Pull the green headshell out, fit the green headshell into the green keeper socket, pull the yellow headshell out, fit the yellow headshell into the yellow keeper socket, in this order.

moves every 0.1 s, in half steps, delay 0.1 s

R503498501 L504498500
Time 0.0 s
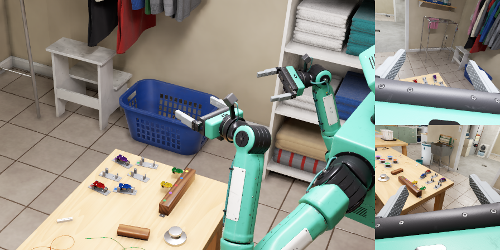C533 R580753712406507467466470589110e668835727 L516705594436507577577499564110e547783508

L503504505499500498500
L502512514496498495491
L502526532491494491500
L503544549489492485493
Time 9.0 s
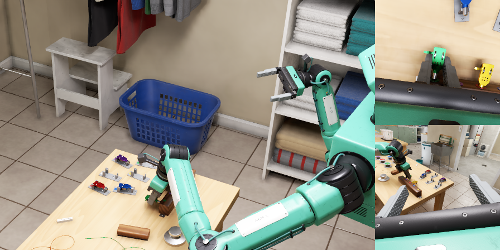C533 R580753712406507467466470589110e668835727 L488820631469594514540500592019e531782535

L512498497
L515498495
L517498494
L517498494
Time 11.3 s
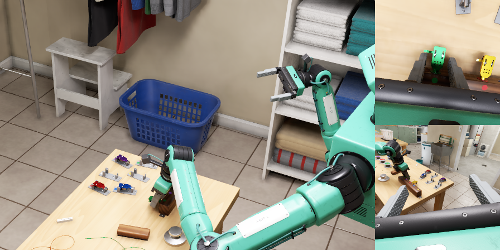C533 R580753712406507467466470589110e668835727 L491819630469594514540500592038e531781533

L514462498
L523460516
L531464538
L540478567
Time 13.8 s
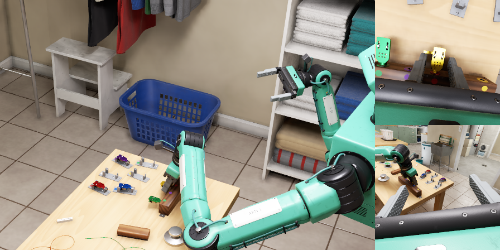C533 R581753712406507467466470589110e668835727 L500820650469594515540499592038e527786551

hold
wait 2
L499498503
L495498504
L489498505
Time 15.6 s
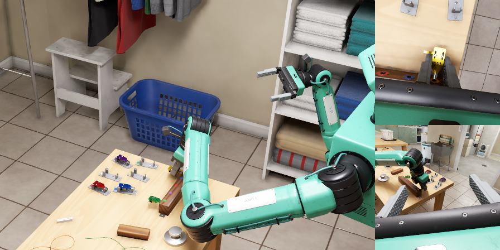C533 R581753712406507467466470589110e668835727 L505820671469594514540499592019e526787572

hold
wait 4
L503498496
L505498496
L506498495
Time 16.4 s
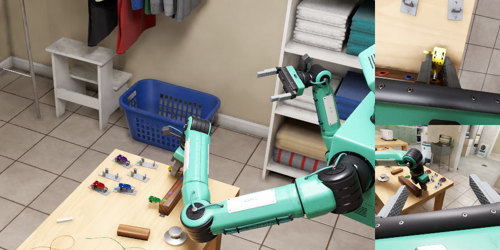C533 R581753712406507467466470589110e668835727 L505820671469594515540499592019e526787572

L507498497
L509498496
L511498495
L514498491
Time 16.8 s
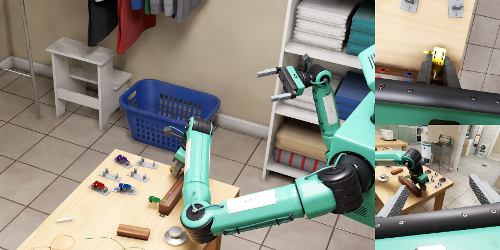C533 R580753712406507467466470589110e668835727 L507820671469594515540499592019e526788572

L516498492
L515498493
L515498493
hold
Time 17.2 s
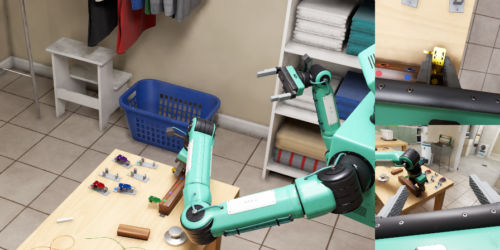C533 R580753712406507467466470589110e668835727 L508820670468594515540499592019e526788571

hold
L504498498
L499498498
hold
hold
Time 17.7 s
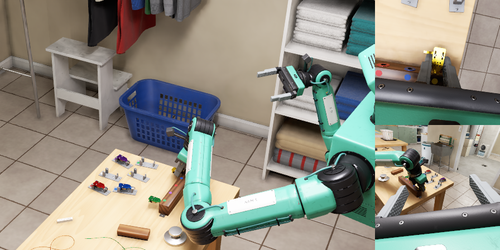C533 R581753712406507467466470589110e668835727 L509820670469594515540499592019e526788571

hold
L501498497
L503498496500500500519
hold
hold
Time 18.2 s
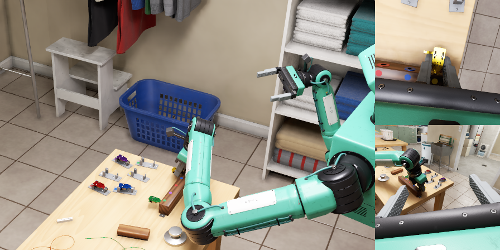C533 R580753712406507467466470589110e668835727 L509820670469594515540499592029e526788571

hold
hold
L504490498
L509478496
L515458493501500502500
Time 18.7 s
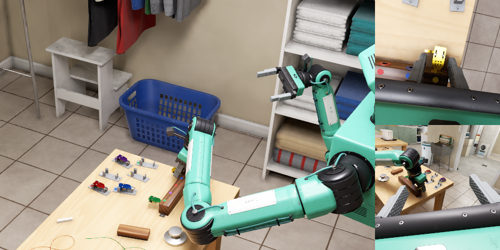C533 R580753712406507467466470589110e668835727 L509818669469594515540499592038e526788571

L520442491
L522428490503500505500
L524422489505500511500
L524424489503500512500e484452494
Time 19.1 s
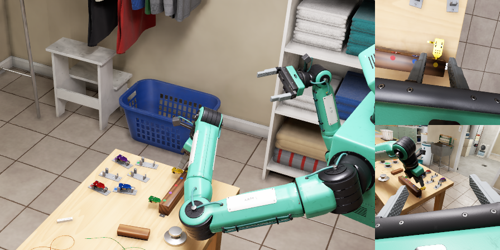C533 R581753712406507467466470589110e668835727 L513808668467593516540499592038e524784570

L522436490502500510500e484442499
L515454493503500505500e489458496
L509472496e494474496
L505486497e497484504
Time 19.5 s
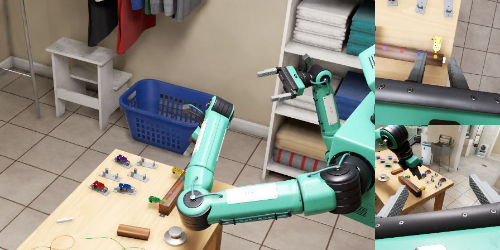C533 R581753712406507467466470589110e668835727 L517793666460590518540499592038e521774569

hold
hold
hold
hold
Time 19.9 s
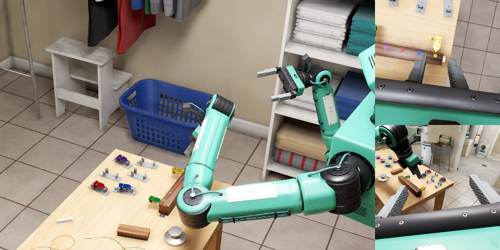C533 R581753712406507467466470589110e668835727 L517792666460590518540499592038e521772569

hold
hold
hold
hold
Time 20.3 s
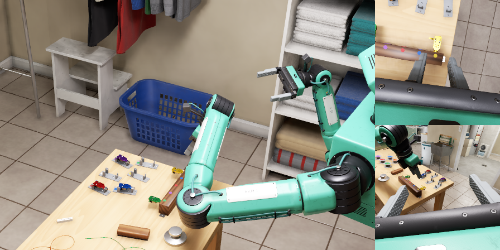C533 R581753712406507467466470589110e668835727 L517792666460590518540499592038e521772569

hold
hold
hold
hold
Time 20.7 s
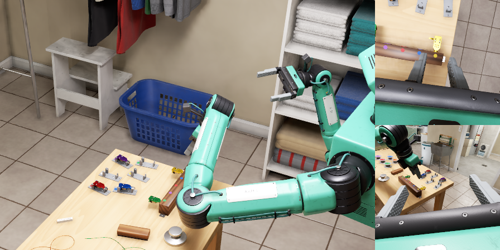C533 R581753712406507467466470589110e668835727 L517792666460590518540499592038e521772569

done
